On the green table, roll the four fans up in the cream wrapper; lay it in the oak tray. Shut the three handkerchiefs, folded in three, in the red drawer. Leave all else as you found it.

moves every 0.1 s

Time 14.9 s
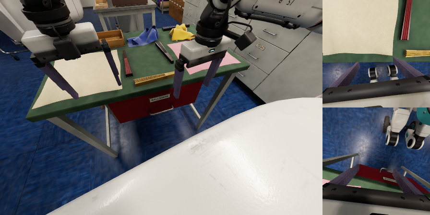C555 R531579322500600500411500454128e605523313 L449570313500600500589500546128e404514254 E473554

hold
R500498500 L500498500
R500494500e500494500 L500494500e500494500
R500489500e500488500 L500489500e500489500
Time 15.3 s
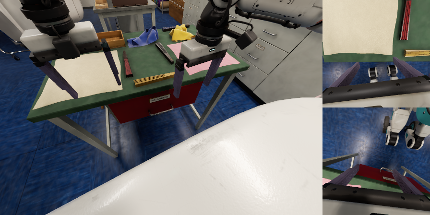C555 R531579322500600500411500454128e605524313 L449570313500600500589500546128e404515254 E473554

R500484500e500484500 L500484500e500484500
R500480500e500481500 L500480500e500481500
R500476500e499478500 L500475500e501478500
R500476500e499479500 L500476500e501478500
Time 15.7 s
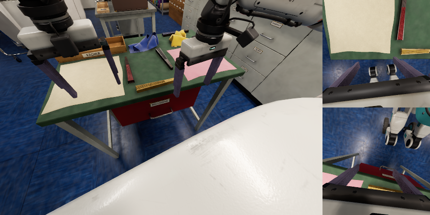C555 R531578322500600500411500454128e605523313 L449569313500600500589500546128e404513254 E473554

R500479500e500481500 L500479500e500480500
R500481500e500481500 L500481500e500481500
R500482500e500481500 L500482500e500481500
R500483500e500482500 L500483500e500481500
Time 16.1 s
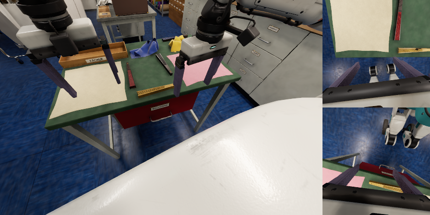C555 R531577322500600500411500454128e605524313 L449568313500600500589500546128e404514254 E473554

R500483500e500482500 L500483500e500482500
R500482500e500482500 L500482500e500483500
R500482500e500482500 L500482500e500483500
R500482500e500483500 L500483500e500482500
